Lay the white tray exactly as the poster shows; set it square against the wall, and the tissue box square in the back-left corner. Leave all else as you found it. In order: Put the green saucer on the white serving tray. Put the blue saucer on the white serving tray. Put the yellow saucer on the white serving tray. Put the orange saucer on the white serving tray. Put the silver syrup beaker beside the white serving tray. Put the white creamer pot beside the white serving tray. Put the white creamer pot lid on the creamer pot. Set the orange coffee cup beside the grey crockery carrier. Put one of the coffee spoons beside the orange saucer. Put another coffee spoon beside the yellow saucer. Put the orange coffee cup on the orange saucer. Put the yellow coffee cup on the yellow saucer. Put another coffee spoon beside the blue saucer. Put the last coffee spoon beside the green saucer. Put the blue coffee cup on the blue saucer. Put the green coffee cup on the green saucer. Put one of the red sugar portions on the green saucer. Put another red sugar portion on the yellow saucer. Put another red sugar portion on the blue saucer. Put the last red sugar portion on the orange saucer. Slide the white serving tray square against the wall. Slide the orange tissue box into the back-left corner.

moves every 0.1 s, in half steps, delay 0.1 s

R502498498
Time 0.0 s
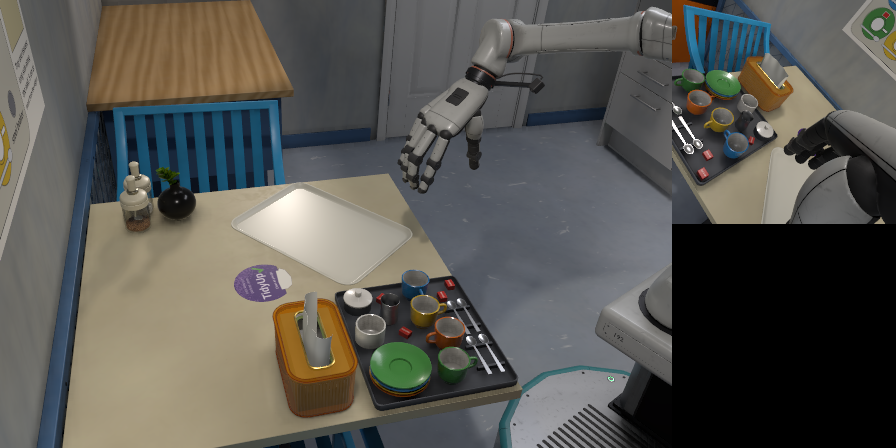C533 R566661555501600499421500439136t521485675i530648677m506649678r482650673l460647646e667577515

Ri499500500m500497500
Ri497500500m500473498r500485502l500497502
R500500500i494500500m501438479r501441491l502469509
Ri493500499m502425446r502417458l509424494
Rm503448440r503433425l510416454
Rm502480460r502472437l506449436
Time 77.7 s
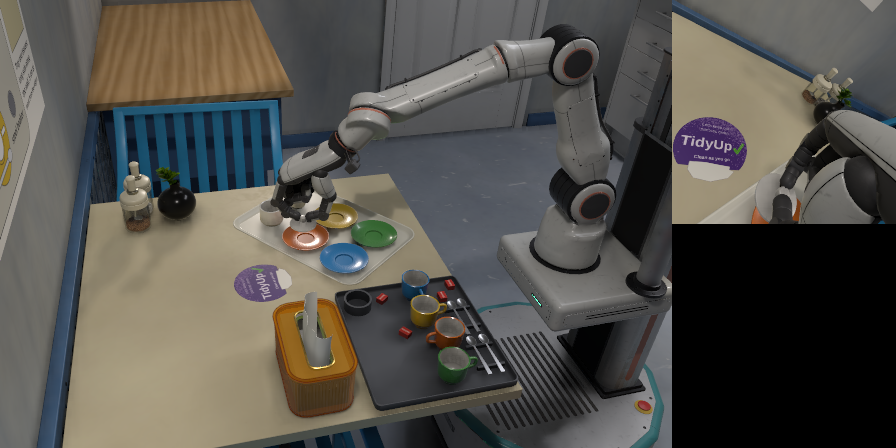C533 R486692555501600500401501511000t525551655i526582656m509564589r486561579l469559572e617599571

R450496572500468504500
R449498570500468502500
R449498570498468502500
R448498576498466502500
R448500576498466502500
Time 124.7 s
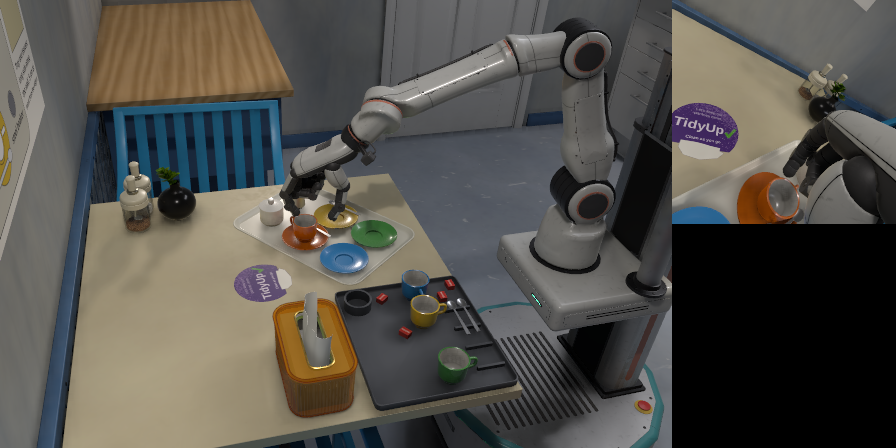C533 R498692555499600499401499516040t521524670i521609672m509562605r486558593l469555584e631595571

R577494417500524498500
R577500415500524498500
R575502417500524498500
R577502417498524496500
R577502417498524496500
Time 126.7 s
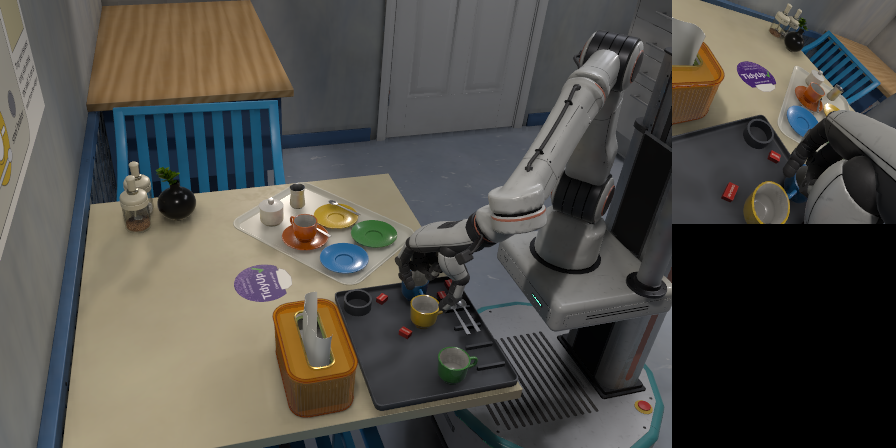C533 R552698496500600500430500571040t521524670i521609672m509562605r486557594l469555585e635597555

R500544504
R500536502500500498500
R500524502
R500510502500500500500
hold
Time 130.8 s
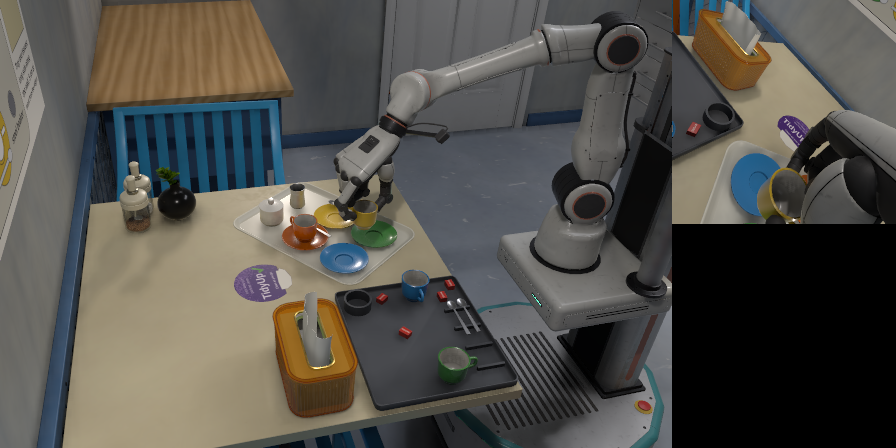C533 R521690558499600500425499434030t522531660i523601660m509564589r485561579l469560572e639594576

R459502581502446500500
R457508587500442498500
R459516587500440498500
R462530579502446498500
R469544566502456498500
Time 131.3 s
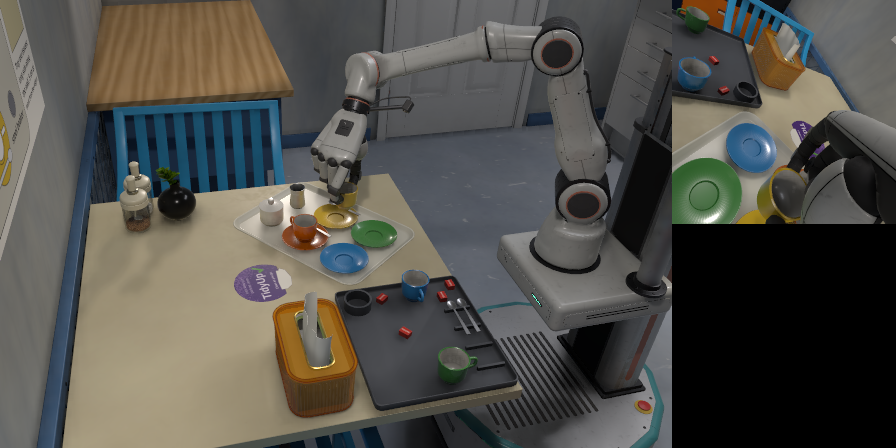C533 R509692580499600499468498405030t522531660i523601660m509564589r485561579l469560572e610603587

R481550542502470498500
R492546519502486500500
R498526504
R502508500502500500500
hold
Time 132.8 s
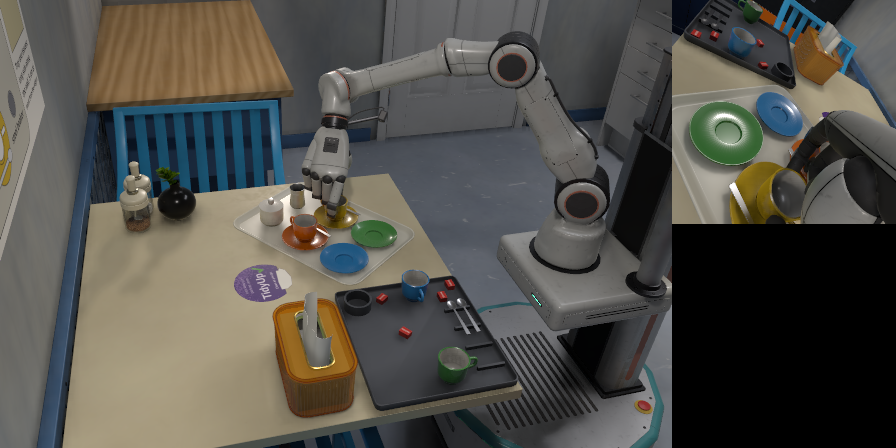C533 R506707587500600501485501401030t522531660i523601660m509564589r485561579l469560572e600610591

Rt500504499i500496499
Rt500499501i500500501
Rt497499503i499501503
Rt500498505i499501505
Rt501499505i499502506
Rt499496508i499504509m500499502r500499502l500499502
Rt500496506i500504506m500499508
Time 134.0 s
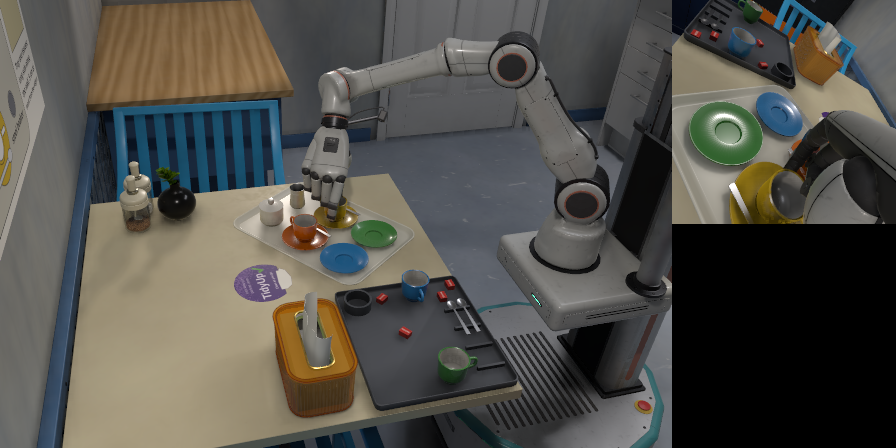C533 R506706587500600501485501401040t522524671i521609671m509561604r486558587l469555581e600609591

R502446500r500499504l501500502
R502450500m500500501r500500502
R502470500r500501502
hold
R502498500
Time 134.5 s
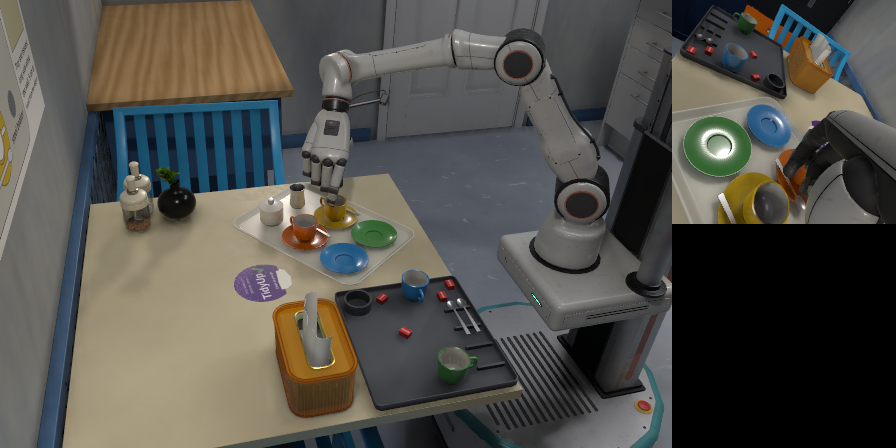C533 R506696587500600501485501401040t521524670i521609671m509562605r486557593l470555584e603608590

hold
R504498498t500501498i500497495
R511496487500504500500t501506489i502492485
R521492472500510500500t502511485i502489486
R540492447500520500500t502510488i502490492
R558496425502530500500t502509495i502490499
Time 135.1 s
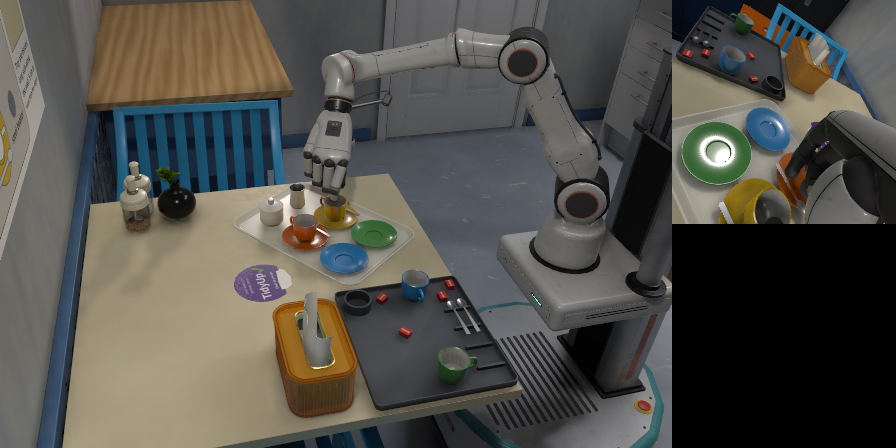C533 R509695583500600501479501402025t523533657i523599657m509562605r486557593l470555584e609603587

R565498414502534502500t501506499i501488500
R567498412500536502500i501495500
R567498412500536500500t500503500i500495500
R567498412500536500500t500507500i500497500
R565498412500534500500t500500499i500497499
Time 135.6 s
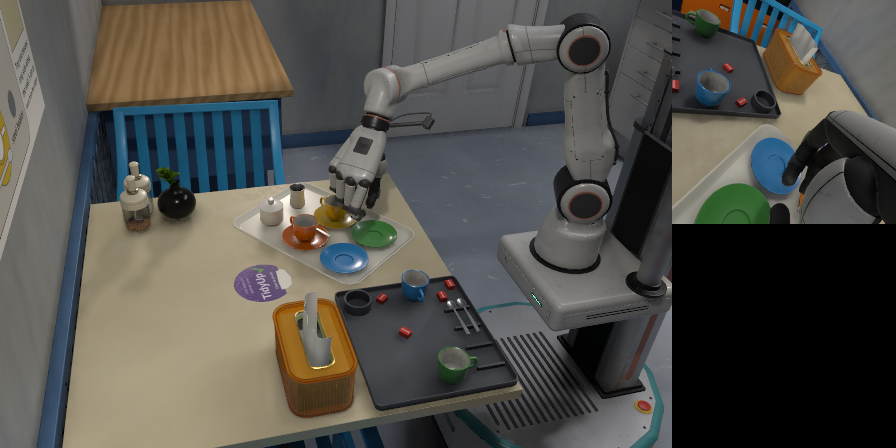C533 R526695560502600503449503414011t524542655i525587657m509562605r486557593l470555584e637594576

R565496412498534500500t501506497i502491496m500500497r499501497l500501498
R563496417498532500500t500502500i500499500m499500500r499500501l500500501
R560498421498532500500t500504501l500500501
R554498426498530500500t500502500i500499500m500500501r500500501l501500500
R547498436498526500500t500501500i500501500m500500501r500500501l501500500
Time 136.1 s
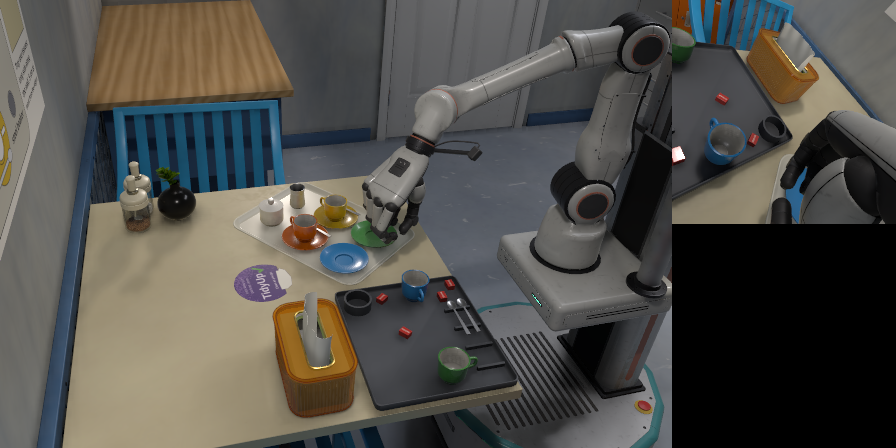C533 R543695537503600503425504434003t524548654i526584656m509562605r486557594l470556585e660594577

R546500441500524498500
R544502443500522498500t500500501i499502501
R540502445498522498500
R540504443498522498500
R538506445498522498500
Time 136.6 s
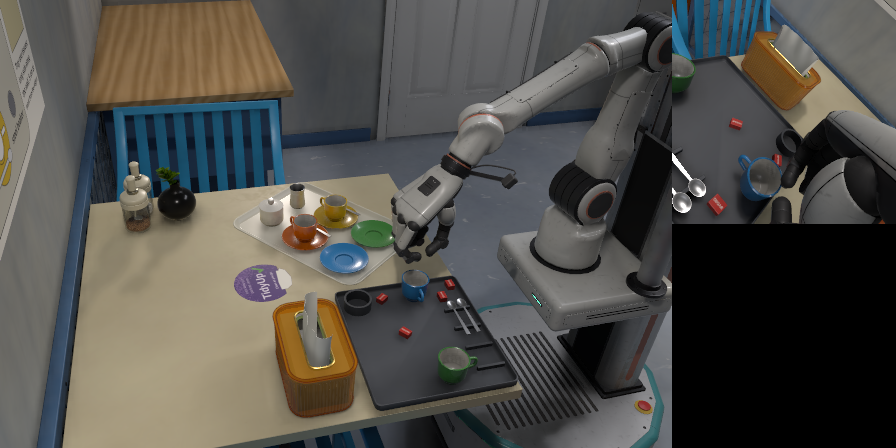C533 R554696523504600503413504451003t524549655i525584657m509562606r486557594l470556585e666595583

R540510445498522498500
R540512445500524498500
R542520443500524498500
R542534439498524498500i501500500
R538544447498522498500
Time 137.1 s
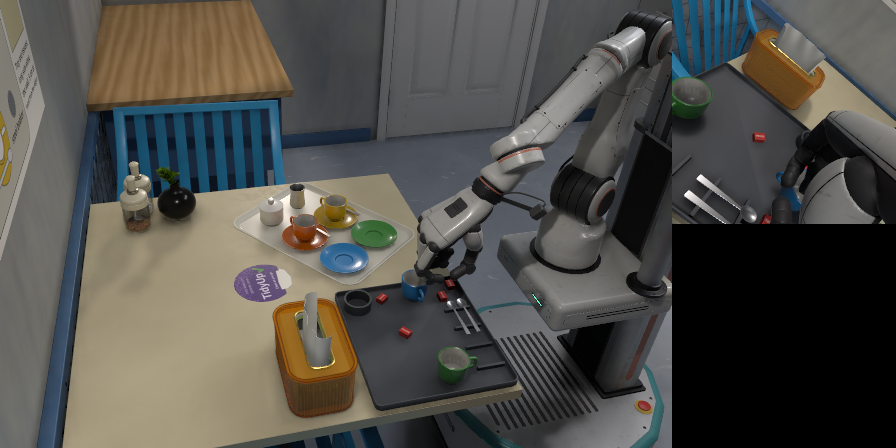C533 R566700506505600502404505472003t525549655i525584657m509562606r486557594l470556585e660594586

R523544467
R511534487498506500500i499500500
hold
R500502502
hold
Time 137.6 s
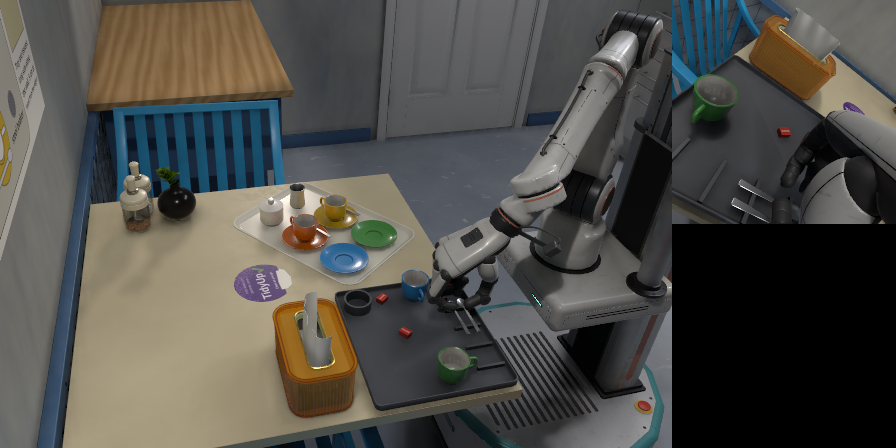C533 R570708499504600501402505481003t525549655i525584657m509562606r486557594l470556585e655593582

hold
hold
hold
R498500502
hold
hold
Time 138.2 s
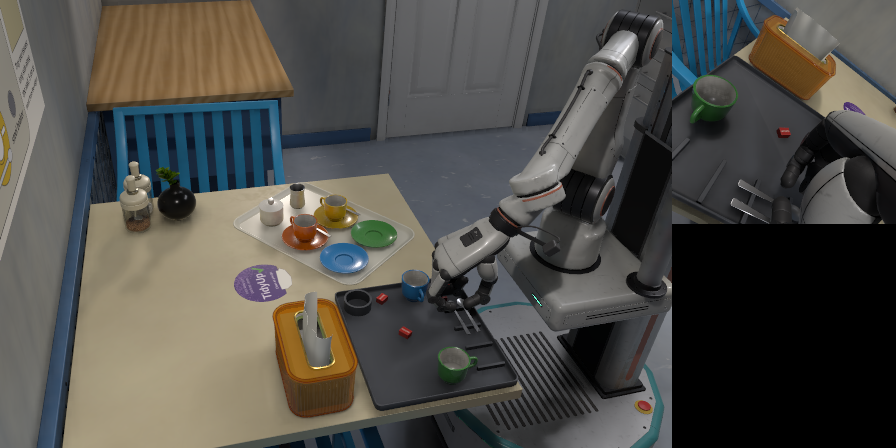C533 R570708499505600501402505481003t525549655i525584657m509562606r486557594l470556585e655593582

hold
R498516500
R498530500502500498500i501500500
R498532500m499500500
R500522500
hold
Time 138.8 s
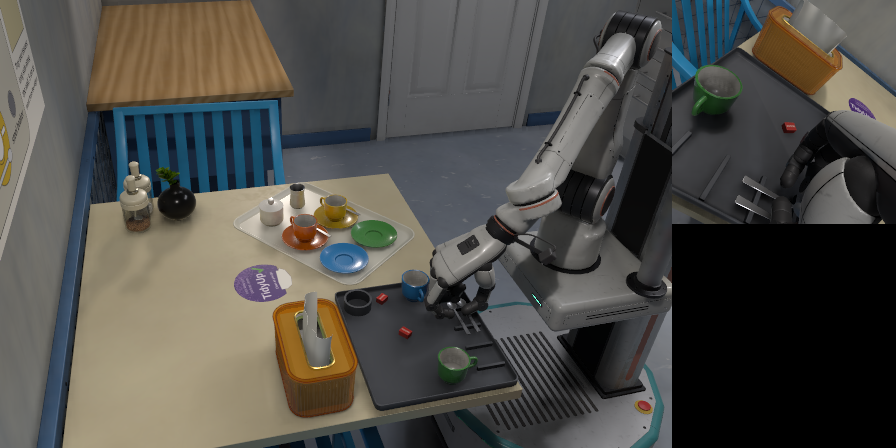C533 R570714499506600502402506481003t525549655i526584657m508562606r486557594l470556585e652593578

R500502502i499500500m501500500
hold
hold
hold
Rt500499501
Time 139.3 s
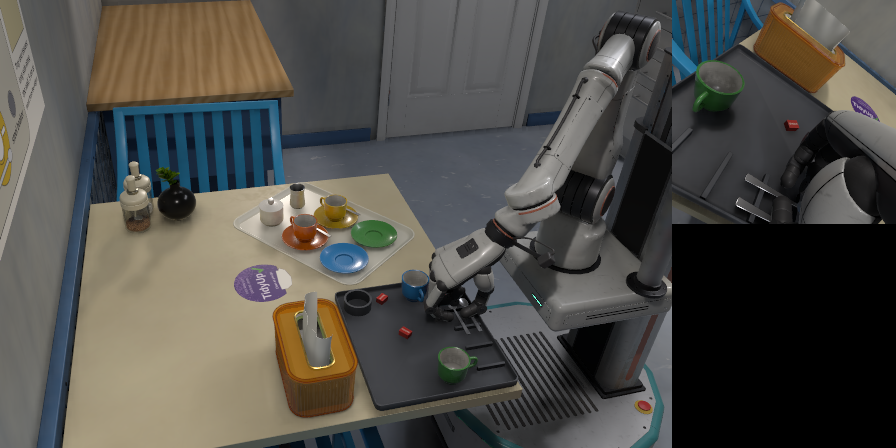C533 R570715499506600502402506481002t524549654i526584657m509562606r486557594l470556585e652593578

hold
hold
Rt500499500
hold
hold
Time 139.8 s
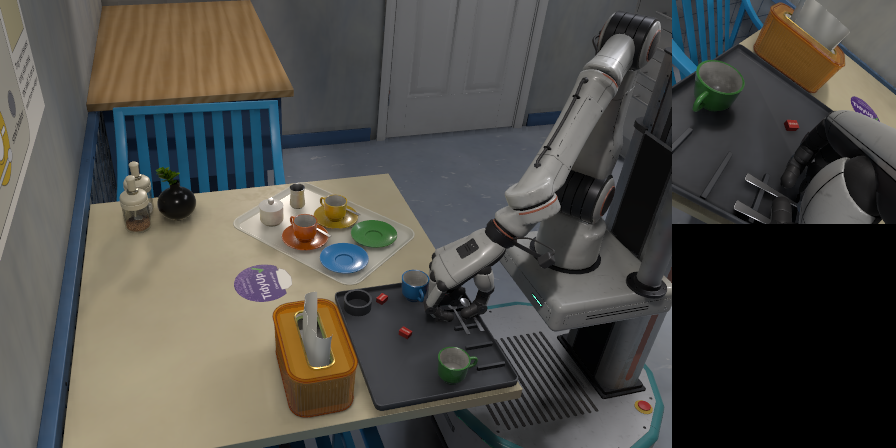C533 R570715499506600502402506481003t524548655i526584657m509562606r486557594l470556585e652593578

hold
Rt500505500i500495500
hold
Rt500505500i501495500
Rt500504500i501495500
Rt500503500i501495500
Rt500504500i500495500
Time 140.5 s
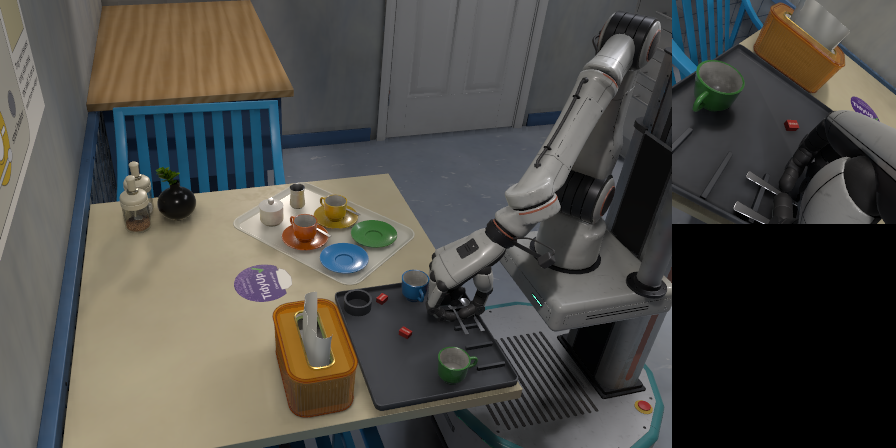C533 R570715499506600502402506481000t524554655i526578657m509561606r486557594l470556585e652593578

Rt500500499i500499499r500500499
Rt500502498i500497498m500500498r500501498l500500498
R500492502t501503497i501497497m500500496r500500496l500500496
R498472504500498500500i501496498m500499495r500500496
R489454511498496500500m500500495r500500496l501501496
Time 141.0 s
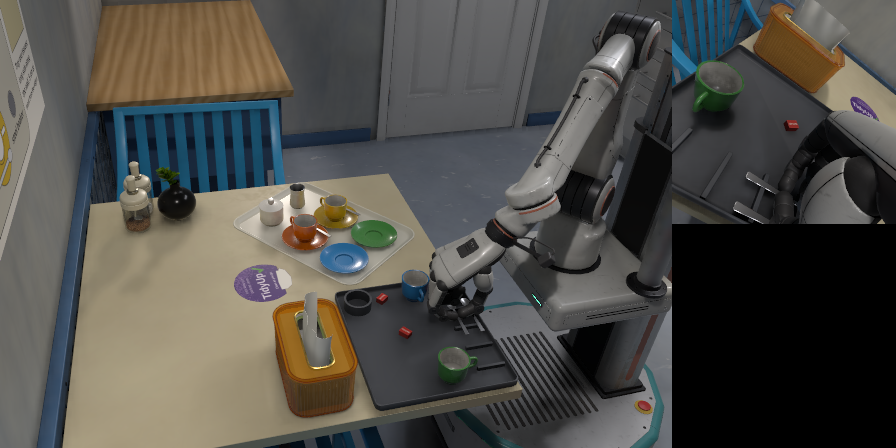C533 R570714500506600502402506481000t525556654i527575656m509561602r486557591l470556582e653593580

R473442527500490500500t500503499i500497499m500500496r500501496l501501497
R458444543500486500500m500501497l500501497
R448456554500482498500m500501497r500501497
R442470559502480498500
R440480561502480500500
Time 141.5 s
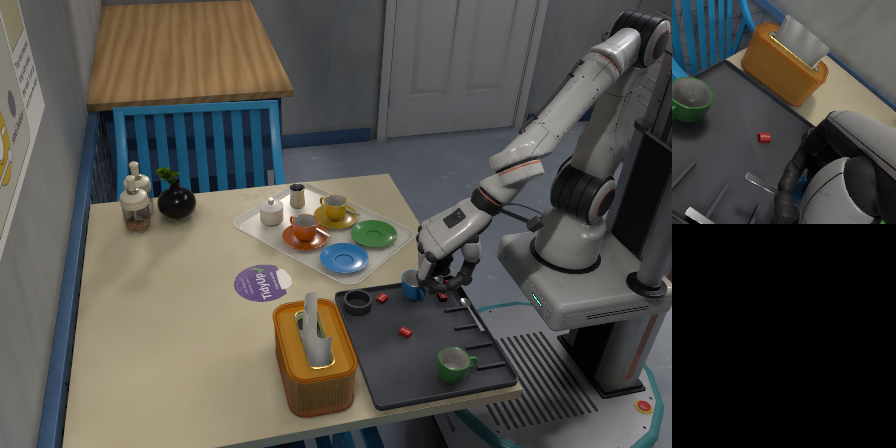C533 R560701509507600501405507469000t524555654i527575656m509562596r486558586l469557577e660594583

R438486561502478502500
R441492563502478500500
R439496563502478500500
R439498563502478500500
R435500566502478502500
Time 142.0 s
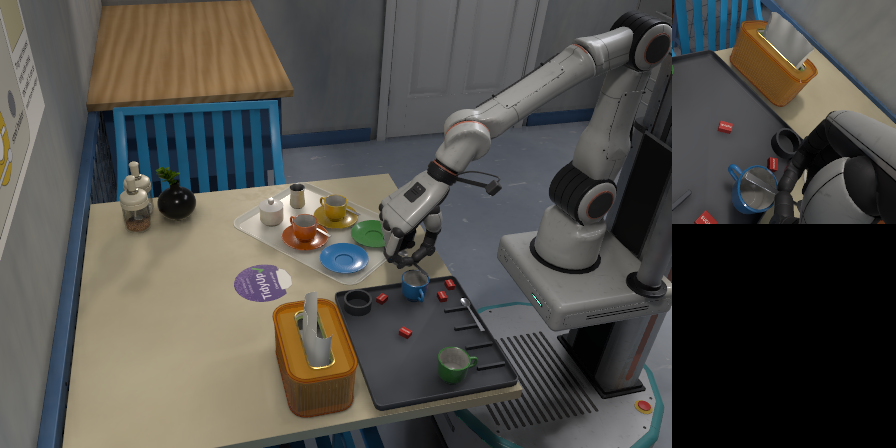C533 R543698526507600504413508451000t524555654i526575656m509562596r486558585l469557577e654593576

R431504570502476502500
R426510575502474500500
R424516577502472500500
R429526572502474500500
R440538561502480500500
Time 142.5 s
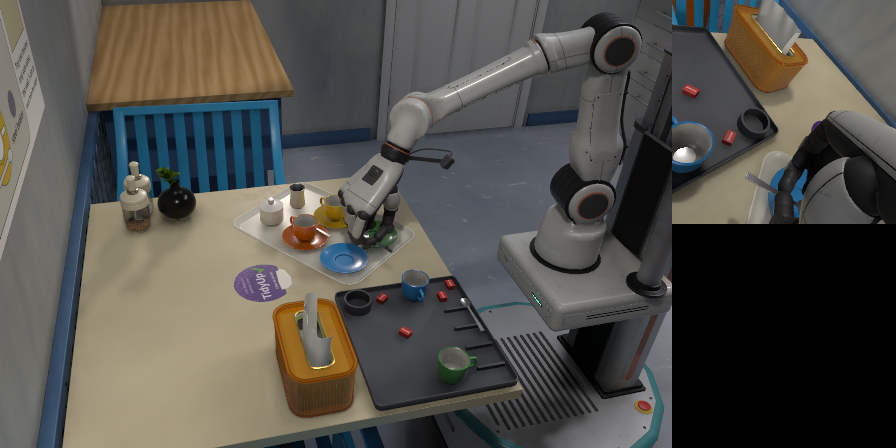C533 R524701545507600506427509432000t524555654i526575656m509562596r486558585l469557577e633595574

R458542543502486502500
R480540522502492502500
R495528507
hold
hold
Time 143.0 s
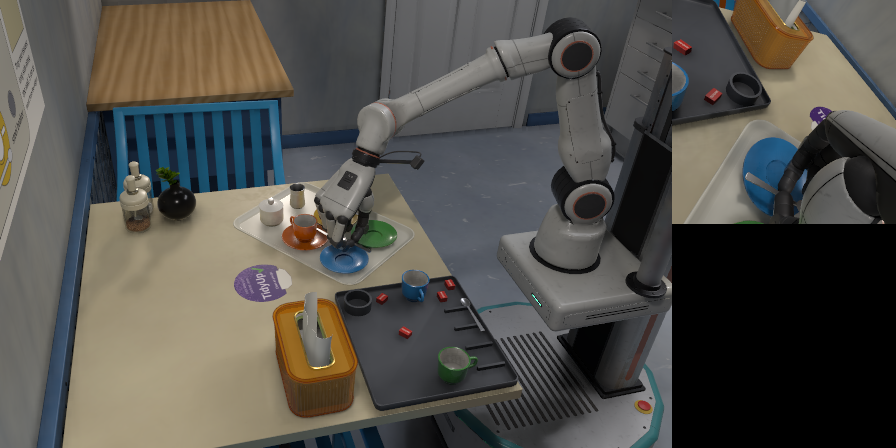C533 R516711553507599507434510425000t524555654i526575656m509562596r486558585l469557577e622597575

hold
R502498502
hold
R504498502
hold
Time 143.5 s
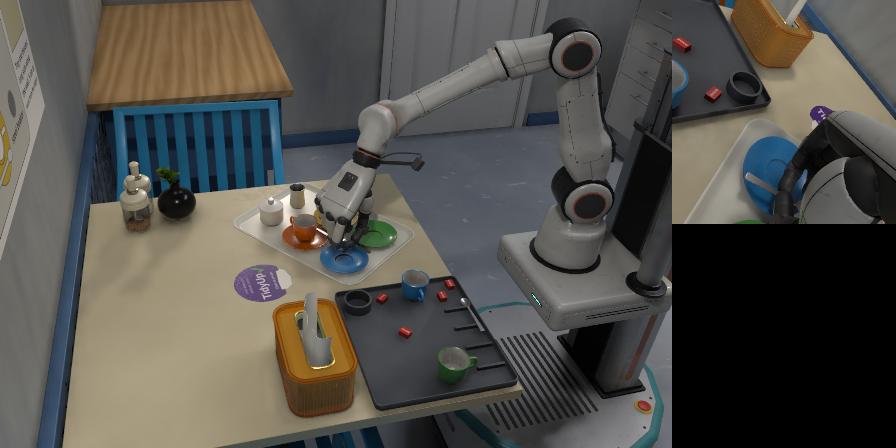C533 R516710553507600507434510426000t524555654i526575656m509562596r486558585l469557577e623597575

R502498500
hold
hold
R502508502
R502516502500498498500
R502518502
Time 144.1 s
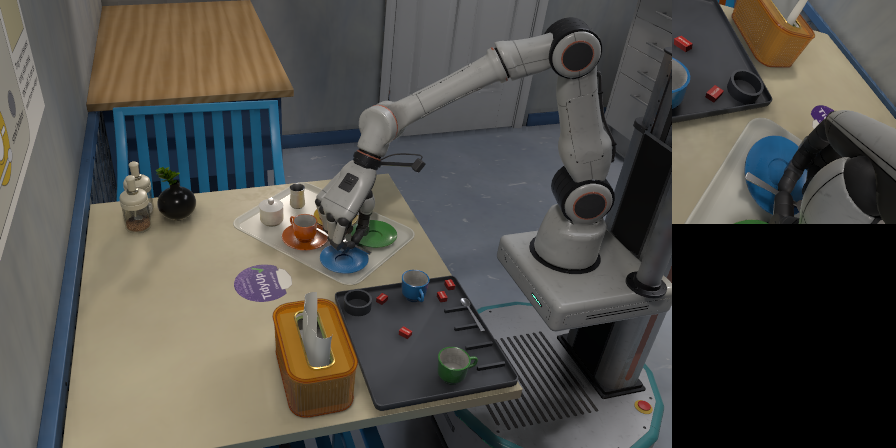C533 R517712553507599508434510425000t524555654i526575656m509562596r486558585l469557577e622597575

R500510500
R502504500
R502500500
hold
hold
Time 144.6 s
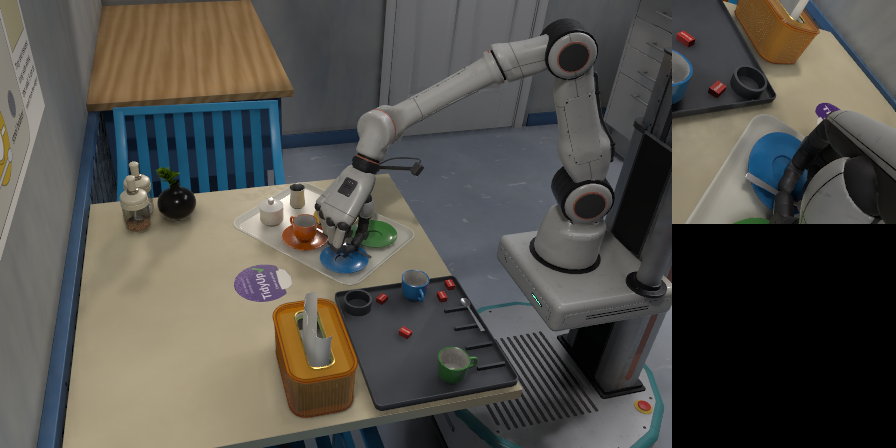C533 R516714553507599508435510425000t524555654i527575656m509562596r486558585l469557577e621598575

hold
Rt500502499i500499499
Rt500500499i500500501
Rt500499500i500501500
Rt500498500i500502500
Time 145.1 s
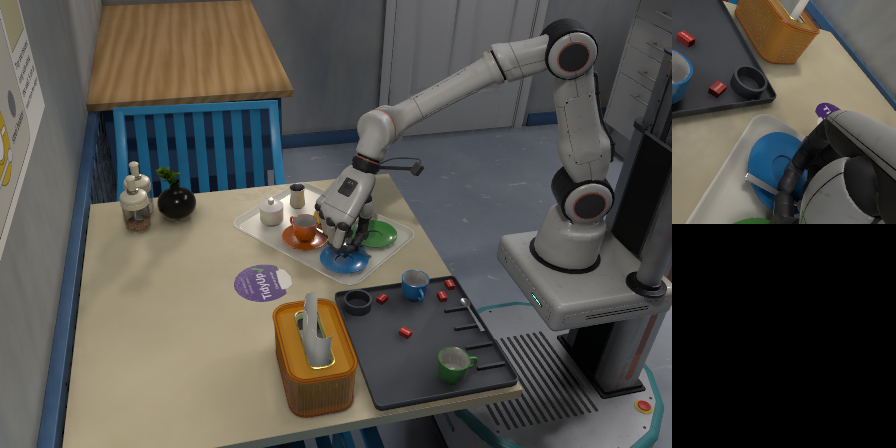C533 R516714553507599508435510425000t524554654i527575657m509562596r486558585l469557577e621598575

Rt500497500i499503500
Rt500497500i499503500
Rt500494500i499508500m500500503r500500503l500500502
Rt500497500m500498505r500498504
Rt500498500m500499507r500498504l500500502
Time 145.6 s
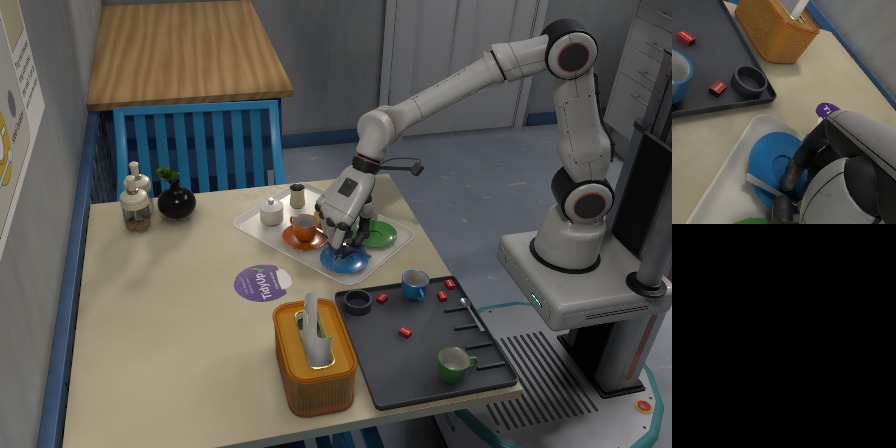C533 R516714553507599508435511425001t524549654i526582656m509562598r486558587l469557578e621598575

Rr500500503l500500502
R504484500m499500503r500500503l500500502
R508458495500502500500m499501503r500500503l501500502
R520440484502506500500r500500503l501500502
R540440465504512498500
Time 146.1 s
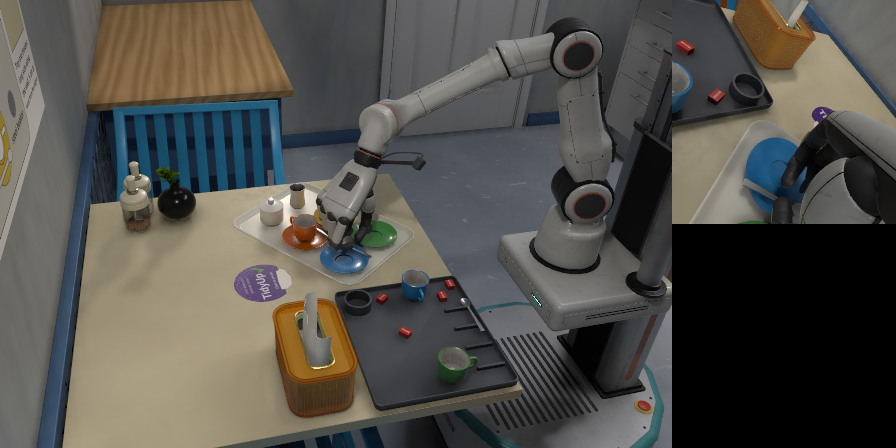C533 R517708552507599508434510426003t524548654i525585657m509561605r486556592l469557582e623597575

R561450449504518496500l500499502
R572464438504522496500
R579476431504524496500
R581484429503526494500l501499501
R581490429503526494500
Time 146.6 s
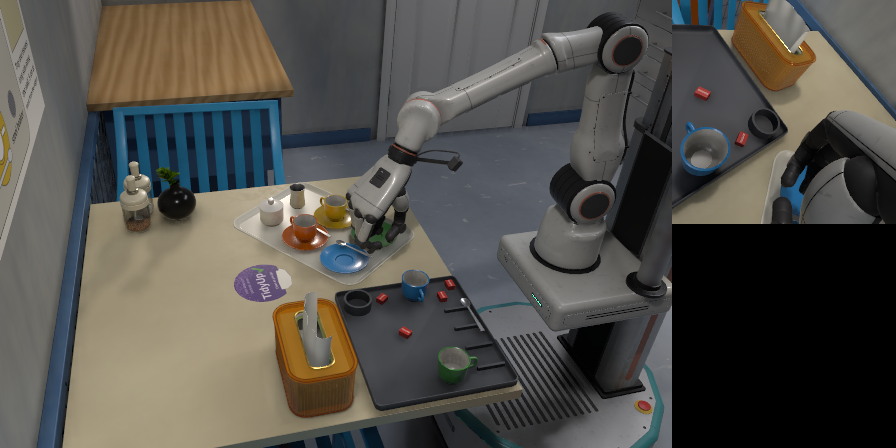C533 R537698535513599509420516443004t524548654i525585657m509562605r486557594l470556584e647593575

R581496431503526494500
R583500429501526492500
R581504429501526492500
R581508431501526492500
R581512429501526492500
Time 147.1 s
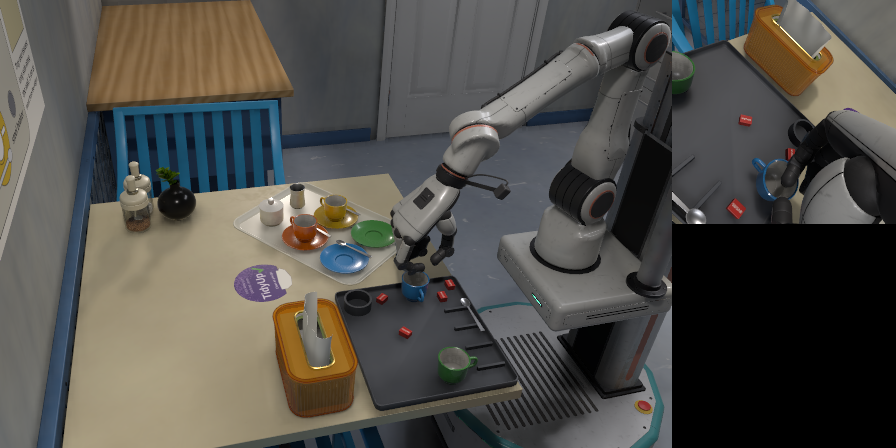C533 R560698515520598509409522464004t524548654i525585657m509562605r486556594l470555585e657593580

R575520435501524492500
R570532440499522492500
R555540454499518492500
R533542472499510494500
R513530489498504496500
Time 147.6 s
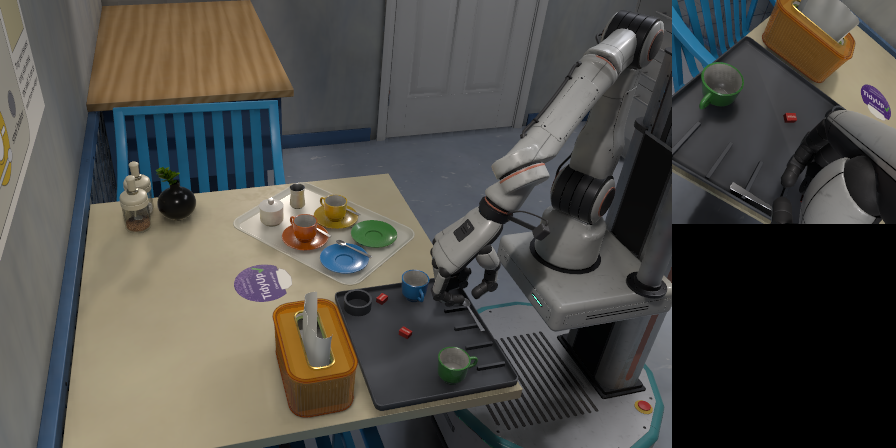C533 R576707501526596506405526481004t524548654i525585657m509562605r486556594l470555585e653593579

R504514498
hold
hold
hold
hold
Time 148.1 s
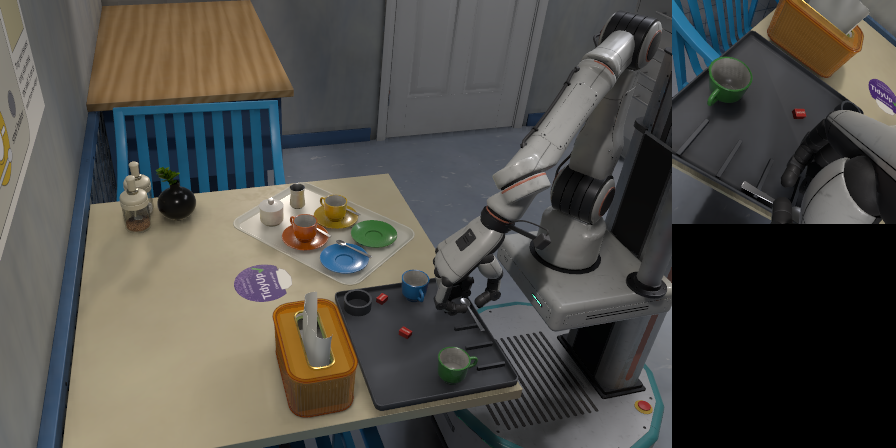C533 R577709500527596505406527481004t524548654i525585657m509562605r486556594l470555585e652593578

hold
R498500502
hold
R498498502
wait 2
R494480499500500504500t500497500i500503500
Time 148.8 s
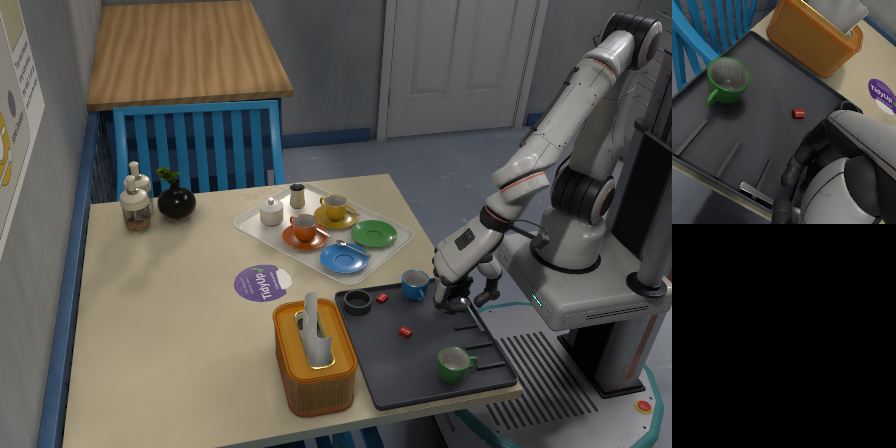C533 R576709501527596505406527481004t524548654i525585657m509562605r486556594l470555585e652593578

R486462498499498512500t500491501i499508500
R473464495495494525500t500486501i499513500
R463482494492492533500t498484506i497516506
R465492492493492531500t496485514i497516516
R473498493494494523500t498486518i498511518
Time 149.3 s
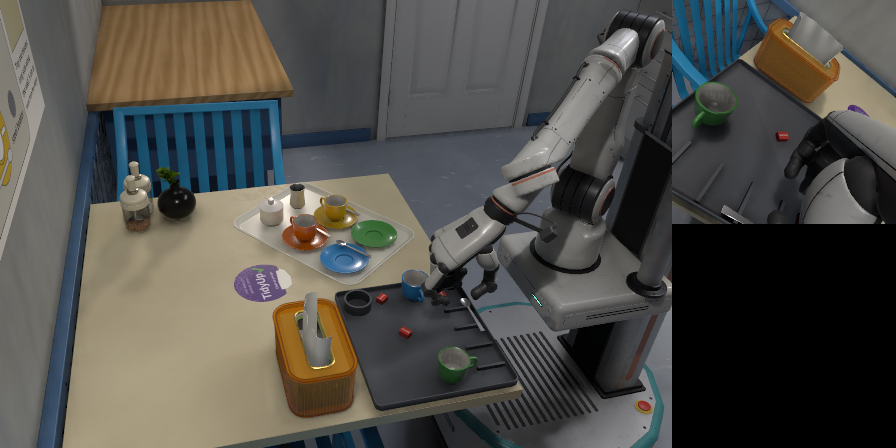C533 R568702499506600502403506476034t522529662i522606666m508562606r486556594l470555585e656594583

R486500498495498513500t502489514
Rt501494507i499505505
R500500502500500502500i500504502
Ri500503501
hold
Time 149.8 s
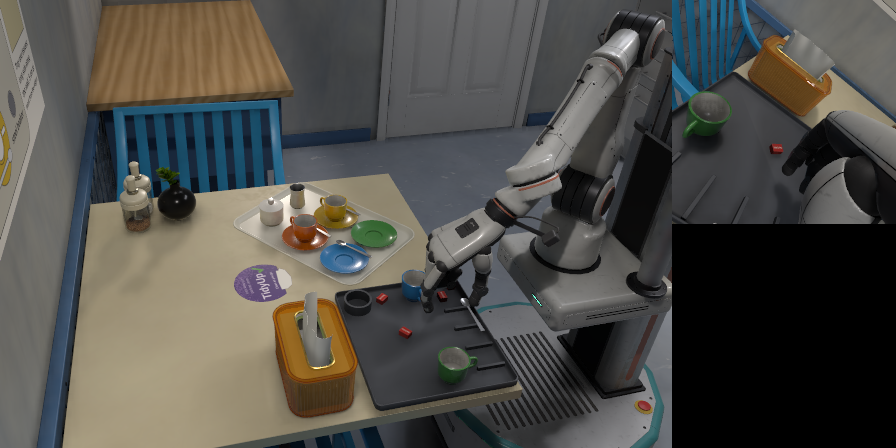C533 R566703498500600501403500474049t522518677i521615678m508562606r486556594l470555585e656594583

R500502502
R500514502498500500500
R500528502
R500528502
R500520502
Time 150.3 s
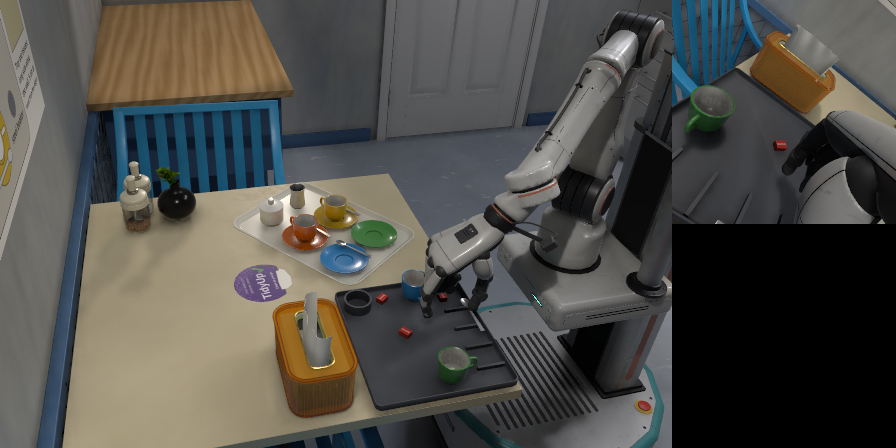C533 R566707498500600500403500474049t522518676i521615678m508562606r486556594l470555585e655593582

hold
R500504502
hold
hold
Rt500500501
R500502502
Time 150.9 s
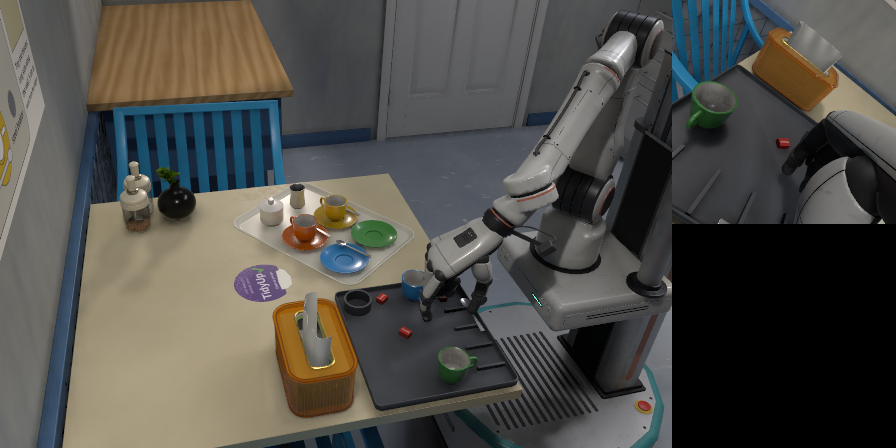C533 R566708498501600500403501474049t521518677i521615678m508562606r486556594l470555585e655593581

R500500502
R496500500
R488500499t501499500
R484500500
R486500500
R486500498t500501500
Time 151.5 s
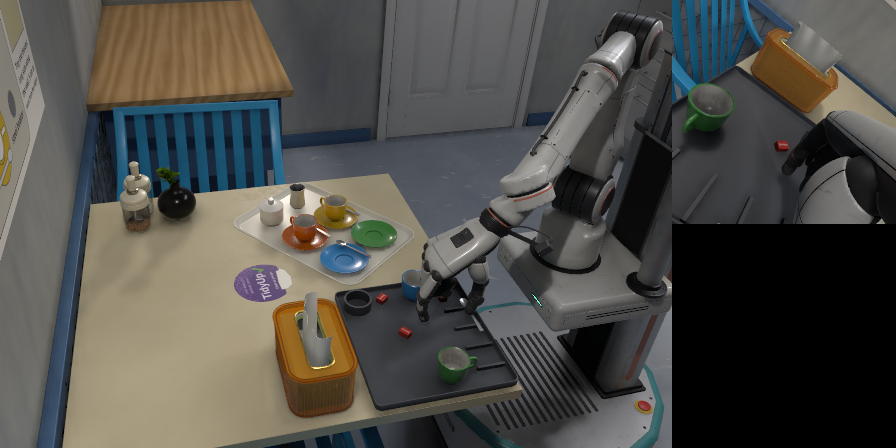C533 R563708498501600500403501474051t522516677i521615678m508562606r486556594l470555585e653593579

R486498498t500502500
R490498499
hold
hold
hold
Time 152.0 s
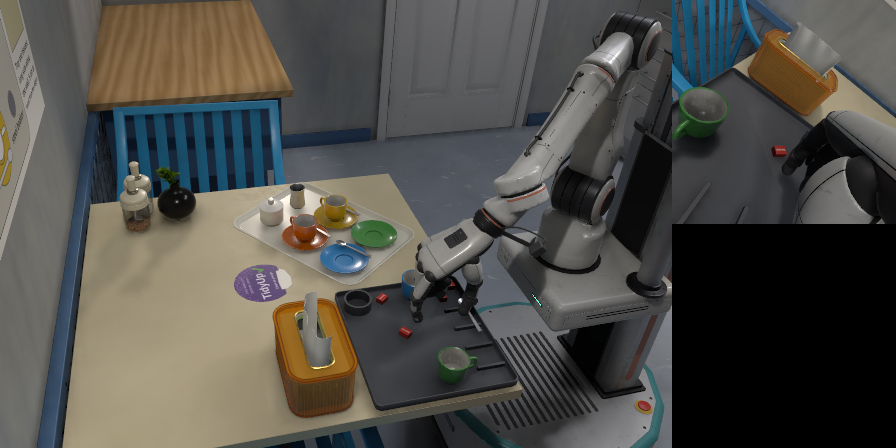C533 R561708497500600500403500474049t522518677i521615678m508562606r486556594l470555585e652593578

R506492501500500498500t500502499i500497499
R513486505501502494500t500505495i500492489
R531488509504506485500t501510487i502487479
R549498511505508475500t501510481i502489482
R547510509506506477500t500504489i502490491
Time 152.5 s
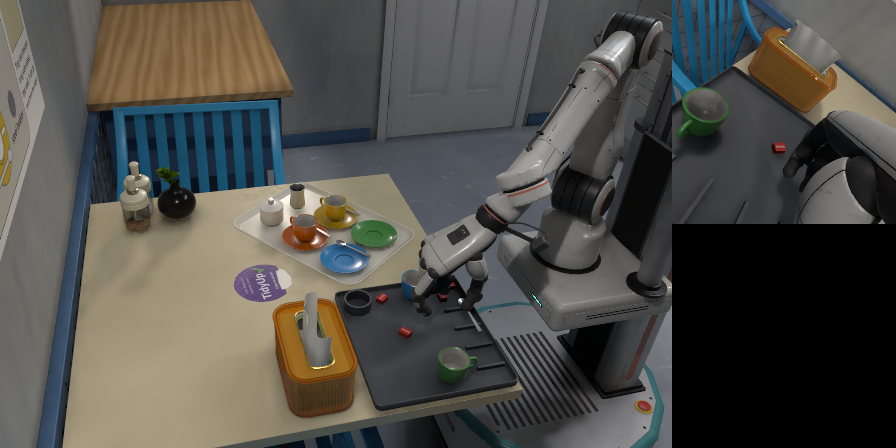C533 R564706498505600501403505477037t522525671i522604666m508562606r486556594l470555585e653593579

R533516506504504483500t500503491i501490498
R517512504503502490500t501507496i501489500
R504504504t502511496i501490500
Rt501509499i500495500
Rt501506500i501496500
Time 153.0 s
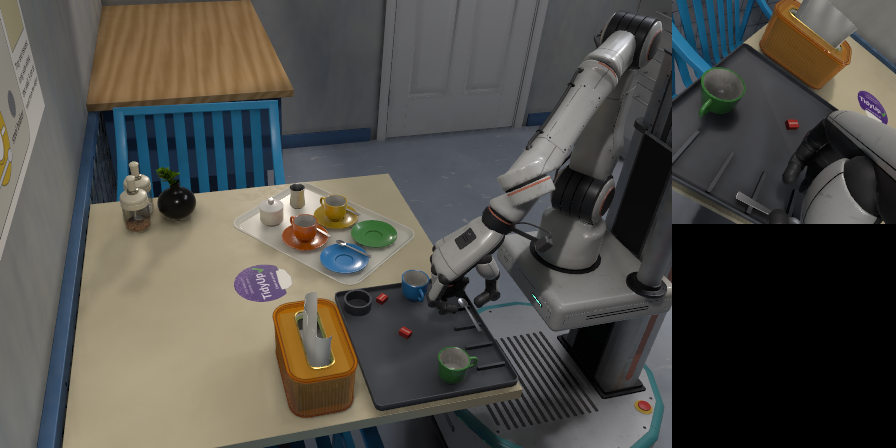C533 R573708499518598504404518480014t524539655i525587657m509562605r486556594l470555585e653593579

Rt500508500
Rt500498499i500497499m500500499r500501499
Rt500500498i500495497m500500497r500501497l500501497
Rt500502500i500499500m500500501r499500500l500501500
R506496503500500496500t500506501i500501501m500500502l500500501
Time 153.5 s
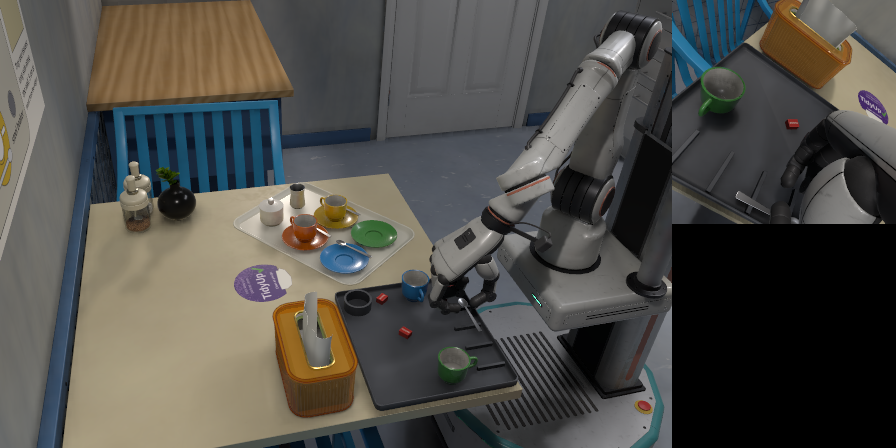C533 R573708499518598504404518480008t524543654i526583655m509562603r486557592l470556583e653593579

R511494507501502492500t500501500i500501500
R513498507503502488500t500502499i500497498m500500498r500501499l500500499
R513504505503500488500t500502500i499500500m500501500r500501500l501500500
R509504505
Ri500501501r500500501
